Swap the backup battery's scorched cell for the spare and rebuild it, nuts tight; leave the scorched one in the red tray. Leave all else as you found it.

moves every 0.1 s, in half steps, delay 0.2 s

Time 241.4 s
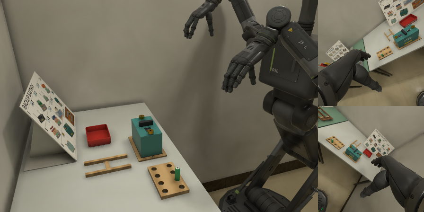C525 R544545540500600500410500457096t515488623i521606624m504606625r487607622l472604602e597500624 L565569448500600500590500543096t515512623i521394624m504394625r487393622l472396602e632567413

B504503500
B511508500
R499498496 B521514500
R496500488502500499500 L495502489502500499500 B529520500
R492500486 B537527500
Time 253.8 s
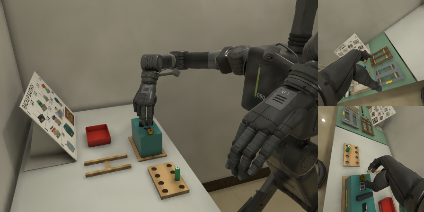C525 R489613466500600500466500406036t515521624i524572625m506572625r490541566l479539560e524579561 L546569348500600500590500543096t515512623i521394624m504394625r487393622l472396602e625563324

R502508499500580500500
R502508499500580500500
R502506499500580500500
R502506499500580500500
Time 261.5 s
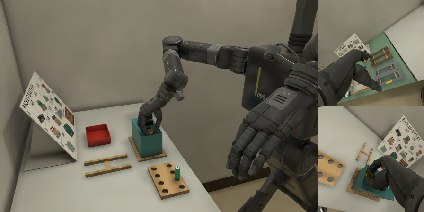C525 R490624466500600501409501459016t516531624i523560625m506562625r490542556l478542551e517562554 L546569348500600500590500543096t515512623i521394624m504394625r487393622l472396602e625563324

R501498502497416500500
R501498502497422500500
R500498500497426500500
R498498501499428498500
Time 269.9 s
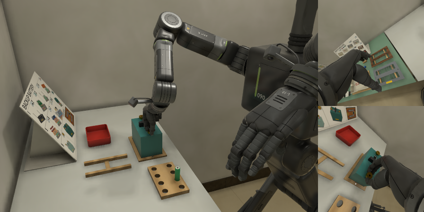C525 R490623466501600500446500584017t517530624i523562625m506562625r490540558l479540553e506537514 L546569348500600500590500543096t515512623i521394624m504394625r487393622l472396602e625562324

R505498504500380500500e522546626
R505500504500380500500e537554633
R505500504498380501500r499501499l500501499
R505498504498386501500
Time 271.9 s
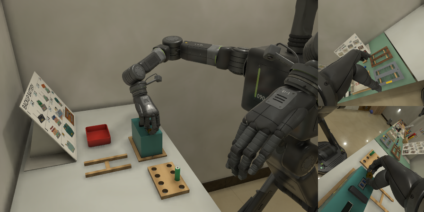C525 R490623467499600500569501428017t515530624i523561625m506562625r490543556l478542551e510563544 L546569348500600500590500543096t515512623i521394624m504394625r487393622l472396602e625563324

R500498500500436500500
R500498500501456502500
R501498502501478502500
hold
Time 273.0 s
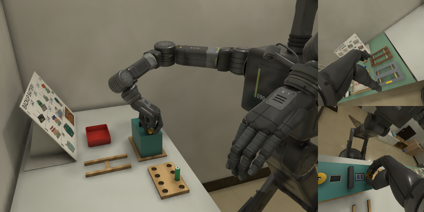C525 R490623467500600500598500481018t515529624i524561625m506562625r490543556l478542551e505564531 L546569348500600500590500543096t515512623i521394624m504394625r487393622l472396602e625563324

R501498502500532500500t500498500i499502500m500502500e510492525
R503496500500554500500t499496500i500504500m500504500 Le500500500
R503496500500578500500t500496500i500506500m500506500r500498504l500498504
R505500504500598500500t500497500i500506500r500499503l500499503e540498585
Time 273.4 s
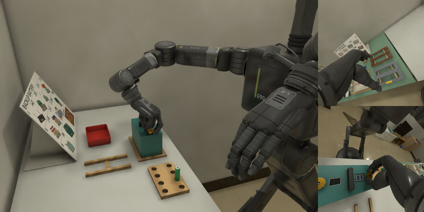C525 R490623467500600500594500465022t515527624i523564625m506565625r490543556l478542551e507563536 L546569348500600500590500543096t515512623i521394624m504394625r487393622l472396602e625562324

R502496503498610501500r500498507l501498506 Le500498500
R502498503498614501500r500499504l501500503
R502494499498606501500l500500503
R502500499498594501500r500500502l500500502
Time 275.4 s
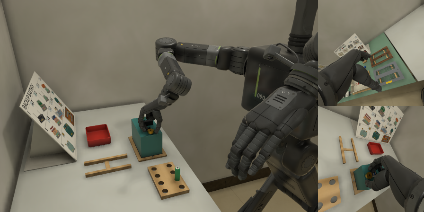C525 R490623466500600498417501556032t515524624i523571625m506571625r490540566l479539560e504557526 L546569348500600500590500543096t515512623i521394624m504394625r487393622l472396602e625563324

R502496503502580499500e500450441
R502498503502570499500e503462452
R504502499500558497500e516426435
R503500500500544497500e535388417
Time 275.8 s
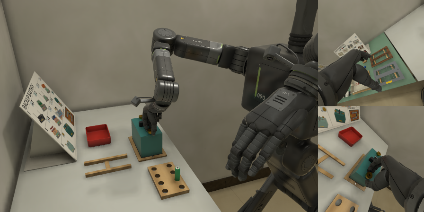C525 R490623466500600500469500595032t515524624i523571625m506571625r490540566l479539560e503546513 L546569348500600500590500543096t515512623i521394624m504394625r487393622l472396602e624563324

R500494503500536500500e539398424
R500494503500530500500e532438441
R498496504499528498500e520468459
R495498503499520498500
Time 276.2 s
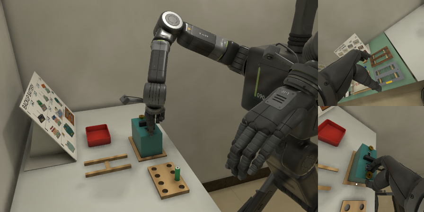C525 R491623466500600500501500600032t515524624i523571625m506571625r490540566l479539560e510528498 L546569348500600500590500543096t515512623i521394624m504394625r487393622l472396602e624563324

R498498504
hold
R501498502500500500500
R501498502
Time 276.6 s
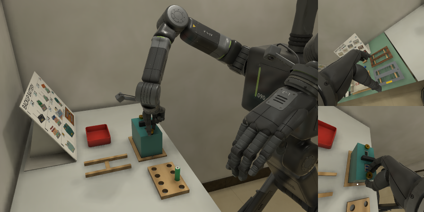C525 R490623466501600500512500599032t515524624i523571625m506571625r490540566l479539560e511526496 L546569348500600500590500543096t515512623i521394624m504394625r487393622l472396602e624563324

hold
hold
hold
hold
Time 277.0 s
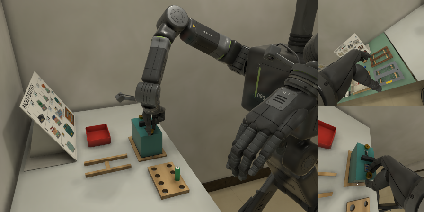C525 R490623466501600500512500599032t515524624i523571625m506571625r490540566l479539560e511527495 L546569348500600500590500543096t515512623i521394624m504394625r487393622l472396602e624563324

Rm500499500
Rt500504500i500496500m500495500
hold
Rt500504500i500496500m500495500
Rt500503500i500496500m500495500
Rt500503500i500496500m500495500
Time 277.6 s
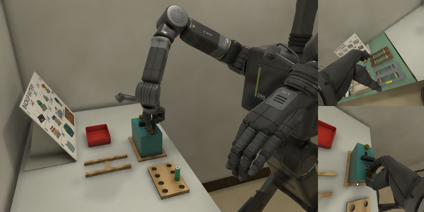C525 R490623466501600500512500599024t515527624i523567625m506566625r490540566l479539560e511527496 L546569348500600500590500543096t515512623i521394624m504394625r487393622l472396602e624563324

Rt500503500i500496500m500499500
Rt500499500i500496500
Rt500501500i500501500m500498499
Rt501507498i500498499m500494498r500500499l500500499
Rt501513497i499495498m500492497r500500497l500500497
Rt501515496i499492498m500491497l501500497
Ri499493498r500500497
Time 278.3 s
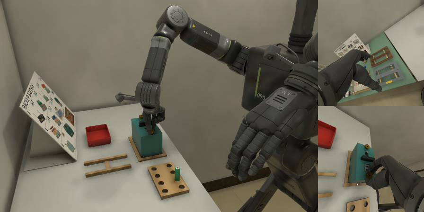C525 R490623466501600500512500599019t515530624i524563625m506563625r490540565l479539559e511527496 L546569348500600500590500543096t515512623i521394624m504394625r487393622l472396602e624563324

R504498502501490502500t501514496r500500497l501501497
R505500504500474503500m500491496e500498510
R505500504498450501500r500500497l500500498e490512534
R505500504500428500500r500501497l500500498e480530558
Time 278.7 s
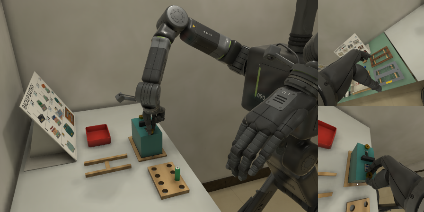C525 R490623466500600501508499600017t516530624i524562625m506562626r490540561l479540555e511526496 L546569348500600500590500543096t515512623i521394624m504394625r487393622l472396602e624563324

R504500502500408500500e476546578
R504500502500394500500e478558594
R504498502500386500500t498514496i499492498m499493498r500501498l500501498e486564605
R504498502500384500500e499556613
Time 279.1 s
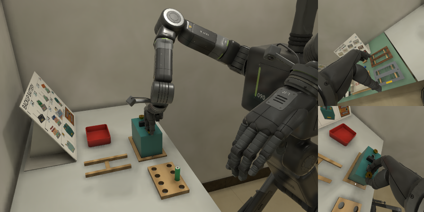C525 R490623466500600500455500589017t517531624i524563625m507561625r490541558l479540553e507534511 L546569348500600500590500543096t515512623i521394624m504394625r487393622l472396602e624563324

R504500502498384501500e513554620
R505500504498382501500m500493497r499501499l500501499e529552633
R505500504500382500500e544548633
R505500504500380500500
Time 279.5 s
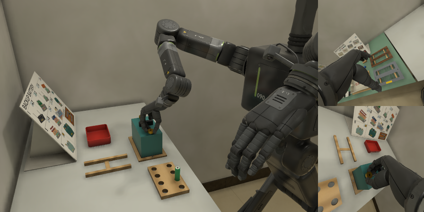C525 R491623467500600500404500529017t516531624i524563625m506562626r490542557l478541551e508545535 L546569348500600500590500543096t515512623i521394624m504394625r487393622l472396602e624563324

R505500504500388500500
R505500504500400500500
R505500504499410498500
R505500504499420498500e528502534
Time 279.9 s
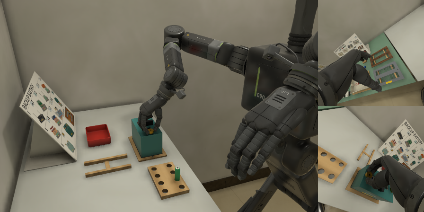C525 R490623467500600501413500451017t516532624i524564625m506562626r490542556l478542551e519552556 L546569348500600500590500543096t515512623i521394624m504394625r487393622l472396602e624563324

R505500504499428498500t500512496m500491496r500501500
R503500505499432498500
R502500503499434498500e501518504
R502500503500434500500e493530497
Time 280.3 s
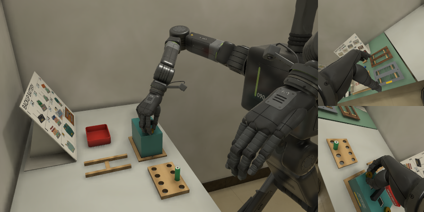C525 R491623467500600501452500412017t515531624i524563625m506563626r490543556l478542551e523552560 L546569348500600500590500543096t515512623i521394624m504394625r487393622l472396602e625563324

R503500505500432500500e488538494
R503500505500430497500e480540485
R503500505500418497500
R502500503500406497500e461530451 Le504498499
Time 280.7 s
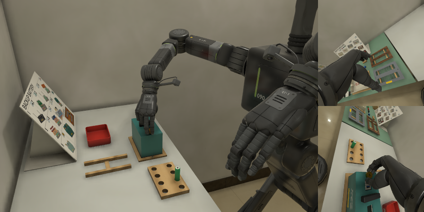C525 R490623467499600500496500400017t515531624i524563625m506563625r490543556l478542551e521558559 L546569348500600500590500543096t515512623i521394624m504394625r487393622l472396602e625563324

R502500503499394498500
R502500503500388497500
R502498503502392499500e450500411
R502498503502404499500
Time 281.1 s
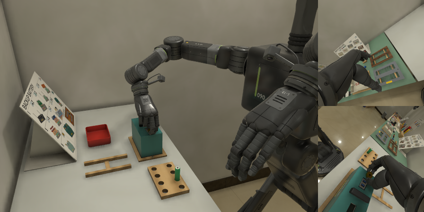C525 R490623467499600500560500420017t514531624i524563625m506563625r490543556l478542551e512563547 L546569348500600500590500543096t515512623i521394624m504394625r487393622l472396602e625563324

R502498503502422499500
R502500503502444499500
R502498503500466500500
R501498504500484500500t502514496i499494498
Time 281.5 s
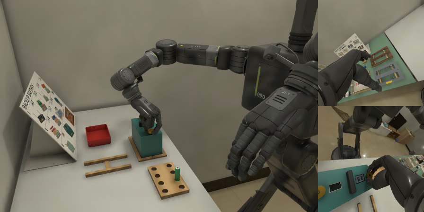C525 R490623467500600500596500470017t514530624i524562625m506562625r490543556l478542551e505563533 L546569348500600500590500543096t515512623i521394624m504394625r487393622l472396602e625562324

hold
hold
R501498502500500500500
hold
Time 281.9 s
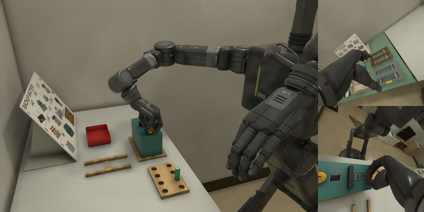C525 R490623467500600500598500482017t514530624i524562625m506562625r490543556l478542551e505564531 L546569348500600500590500543096t515512623i521394624m504394625r487393622l472396602e625562324

hold
Rt503515496
R501498502500500500500
hold
hold
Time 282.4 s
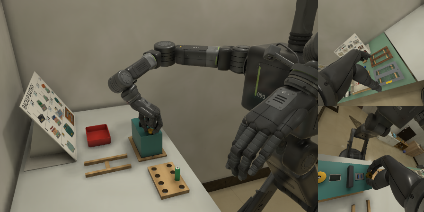C525 R490623467500600500598500482017t515530624i524562625m506562625r490543556l478542551e505564531 L546569348500600500590500543096t515512623i521394624m504394625r487393622l472396602e625562324

hold
R502498503500504500500t502513496m499493497
R502498506501506502500t501506499i499497499m500497499
R502498506501512502500t500499500i500501500m501500500
R501498504500520500500m501501500
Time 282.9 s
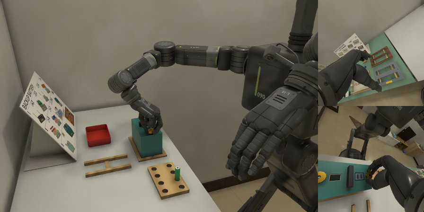C525 R490623467500600500598500481017t515530624i524562625m506562625r490543556l478542551e505564531 L546569348500600500590500543096t515512623i521394624m504394625r487393622l472396602e625562324

R503498505500540500500t501499500i500502500m500501500
R503498505500562500500t501498500i500502500m500502500
R502496503498586501500t500496500i500504500m500503500e532496570
R501496502498602501500t500496500i500506500m500507499r500498503l500499504
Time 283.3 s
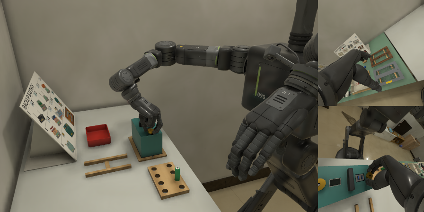C525 R490623467500600501592501461021t515528624i524564625m507564626r490543556l478542551e507564538 L546569348500600500590500543096t515512623i521394624m504394625r487393622l472396602e625562324

R503498500498612501500t500497500m499506499r500498506l500499503
R504500499498616501500r500499504l501498505
R504496499497604500500t500499500m500500501r500500502l500500503e549488566 Le499500498
R502496499497592500500m500499500r500500502l500501503 Le497504500
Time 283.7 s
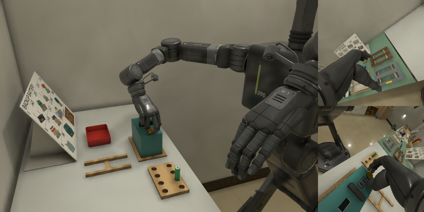C525 R490623467500600501545501410032t515524624i524570625m506571625r490541560l478541554e516563554 L546569348500600500590500543096t515512623i521394624m504394625r487393622l472396602e626561324

R502498499498584501500l500500503
R502496499498580501500r500500502
R503496498498578501500r500500502
R502498499500578500500r500500502
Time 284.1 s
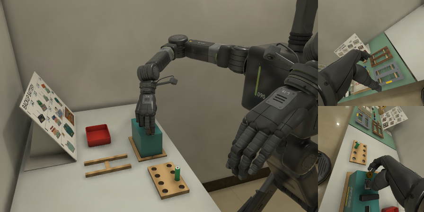C525 R490623467500600501481501402032t515524624i524570625m506571625r490541563l478540558e523561562 L546569348500600500590500543096t515512623i521394624m504394625r487393622l472396602e625562324

R502498499500578500500r500500502
R500498500498582501500l501499501
R499498498498588501500r500499501
R499498498501598502500e450496439
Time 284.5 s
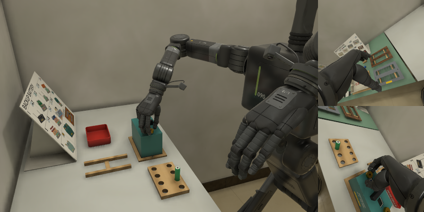C525 R491623467500600500433501426032t515523624i524570625m506571625r490541565l478540559e522562561 L546569348500600500590500543096t515512623i521394624m504394625r487393622l472396602e625562324

R499498498501608502500
R499498498501612502500
R500500500500614500500e441504388
R500500500502616499500e449500392
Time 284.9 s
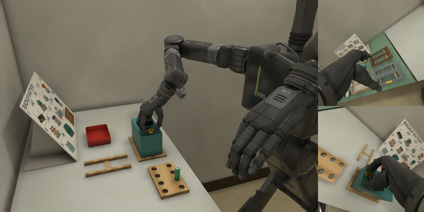C525 R491623467500600499401500488032t515523624i524570625m506571625r490540566l479539560e511562546 L546569348500600500590500543096t515512623i521394624m504394625r487393622l472396602e625562324

R503498500502616499500e459478389 Le502498499
R503498500503614498500e473448395 Le503498500
R501498502503604498500e484438407
R501496502502574499500e494454439
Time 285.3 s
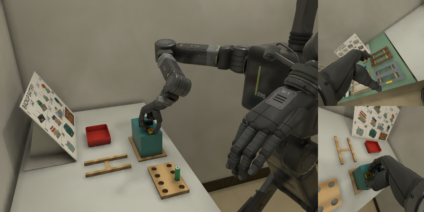C525 R491623467499600499423500563032t515523624i524570625m506571625r490540566l479539560e503558525 L546569348500600500590500543096t515512623i521394624m504394625r487393622l472396602e626562324

R502498503500548500500e499470467
R502498503500534500500e500478476
R502498503500534500500e501476477
R501500502500532497500e501480477
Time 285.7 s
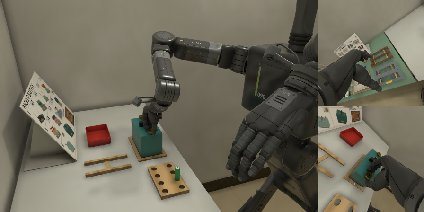C525 R490623467499600500461500592032t515523624i524570625m506571625r490540566l479539560e503550516 L546569348500600500590500543096t515512623i521394624m504394625r487393622l472396602e626562324

R503502500500530497500e506460467
R504500499500532497500e524402437
R503498500500538500500e542372407
R498492504500546503500e548394408
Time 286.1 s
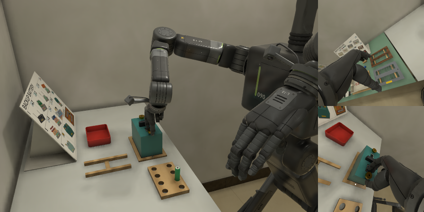C525 R491624467500600500483500599032t515523624i524570625m506571625r490540566l479539560e504540508 L546569348500600500590500543096t515512623i521394624m504394625r487393622l472396602e626562324

R495492503500542500500e529448441
R495496503500524497500e510488476
hold
R499500506499500498500
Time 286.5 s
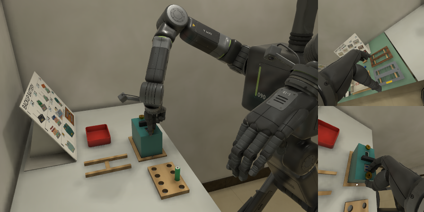C525 R490623466500600500512500599032t515523624i524570625m506571625r490540566l479539560e511526495 L546569347500600500590500543096t515512623i521394624m504394625r487393622l472396602e626562324

hold
hold
hold
hold
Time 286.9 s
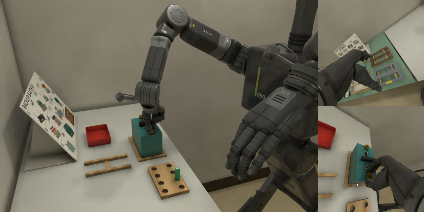C525 R490623467501600500513500599032t515523624i524570625m506571625r490540566l479539560e511526496 L546569348500600500590500543096t515512623i521394624m504394625r487393622l472396602e626562324

hold
hold
hold
Rt500503500i500497500m500497500
Rt500504500i500496500m500496500
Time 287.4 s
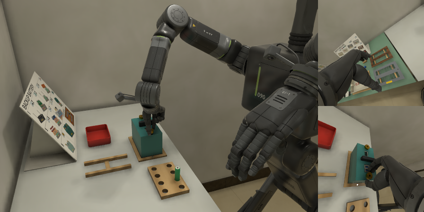C525 R490623467501600500513500599032t515523624i524570625m506571625r490540566l479539560e511526495 L546569348500600500590500543096t515512623i521394624m504394625r487393622l472396602e626562324

Rt500504500i500496500m500496500
Rt500504500i500496500m500496500
Rt500504500i500496500m500496500
Rt500499500i500496500m500496500
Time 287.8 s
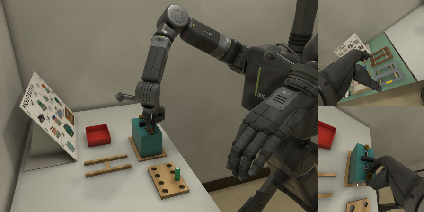C525 R490623467501600500512500599024t515527624i524565625m506566625r490540566l479539560e511526495 L546569348500600500590500543096t515512623i521394624m504394625r487393622l472396602e626562324

Ri500496500m500496500
Ri500495500m500496500
Rt500505499i499499499m500499499
Rt501511497i499497498m500497498r500501498l500501498
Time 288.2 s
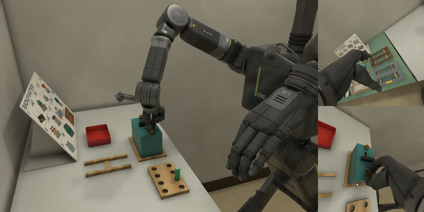C525 R490623467501600500513500599020t515526624i524561626m506562625r490540566l479539560e511526496 L546569348500600500590500543096t515512623i521394624m504394625r487393622l472396602e626562324

Rt502517496i499495498m500495497r500500497l501500497
Ri499493498m500494498r500500497l501500497
R505498504501496502500t501514496r500500497l501500497
R506500505500482503500m500493497r500500497e500498507
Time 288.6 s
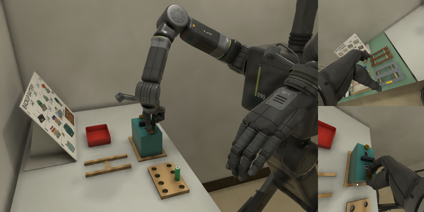C525 R490623467501600500513500599017t515530624i524562625m506562625r490540563l479539557e511526495 L546569348500600500590500543096t515512623i521394624m504394625r487393622l472396602e626562324

R506500505500460503500r500500497l500500498e493508525
R505500504500436500500r500500497l500500498e483524549
R505500504502414499500e476540568
R504500502500398500500t499514496m499495498r500501497l500501498e476554588
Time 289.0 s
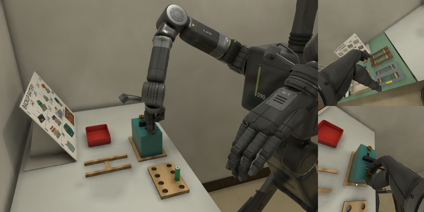C525 R490623467499600500487500599017t516530624i524562625m506561624r490540560l479539554e510527500 L546569348500600500590500543096t515512623i521394624m504394625r487393622l472396602e626562324

R504500502500388500500e482562603
R504500502500384500500e492564611
R504500502500380500500t498513496i498491497r500501499l500501499e506558617
R507500503500382500500e522548626
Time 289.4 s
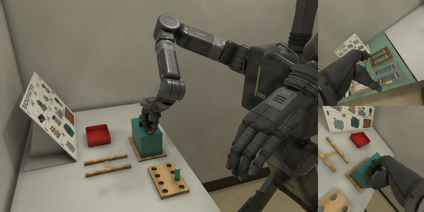C525 R490623467500600500422500563017t517530624i524563625m506561624r490541557l479540552e506539520 L546569348500600500590500543096t515512623i521394624m504394625r487393622l472396602e626562324

R507500503500382500500e537552630
R505500504500380500500r499501499l500501499
R505500504500384500500
R505500504500396500500
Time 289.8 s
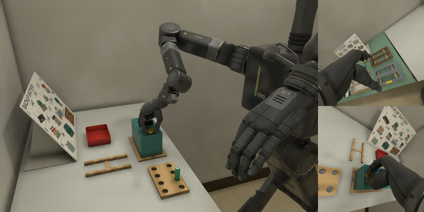C525 R490623466500600501401500485017t516531624i523563625m505562624r490542556l478541551e512548545 L546569348500600500590500543096t515512623i521394624m504394625r487393622l472396602e626562324

R505500504500406500500t498512497r500501500e546510566
R505500504499414498500
R505500504499426498500
R505500504499432498500
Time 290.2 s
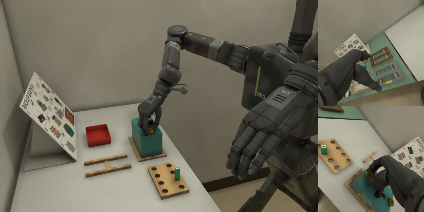C525 R491623467500600501432500427017t514531624i523563625m505563625r490543556l478542551e521551558 L546569348500600500590500543096t515512623i521394624m504394625r487393622l472396602e626561324

R505500504500436500500
R503500505500434500500e499526506
R502500503500432500500e493540500 Le496506501
R503500505499432498500e487542492
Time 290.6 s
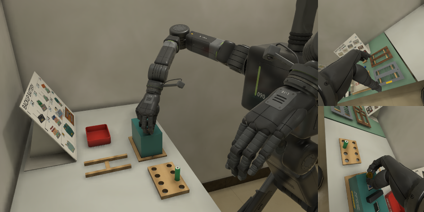C525 R491623467499600501473501404017t513531624i523562625m505563625r490543556l478542551e522552560 L546569348500600500590500543096t515512623i521394624m504394625r487393622l472396602e626561324

R502500503499422498500e476544480
R502500503500406500500t502512496m500492497
R502500503502392499500
R504500502502386499500
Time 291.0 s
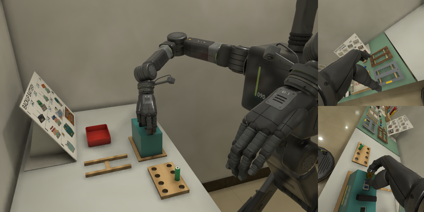C525 R491623467499600500528501404017t513531624i523562625m505563625r490543556l478542551e518560556 L546569348500600500590500543096t515512623i521394624m504394625r487393622l472396602e625562324

R504500502500388497500
R504498502500400497500e459504421
R502498503502416499500t503514496i500494498m501494498
R502498503501436502500
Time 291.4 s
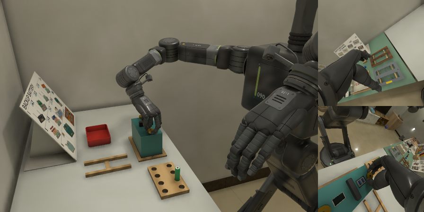C525 R491623467500600500587500450017t513529624i523560625m505561624r490543556l478542551e508563540 L546569348500600500590500543096t515512623i521394624m504394625r487393622l472396602e625562324

R504498502501460502500
R504500502500480500500
hold
hold
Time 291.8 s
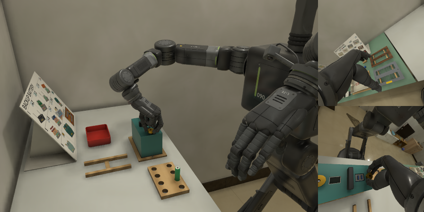C525 R491623467499600499598500481017t514529624i524560624m506561624r490543556l478542551e505563532 L546569348500600500590500543096t515512623i521394624m504394625r487393622l472396602e625562324

R503498505
R501498502500500500500
hold
Rt503516496
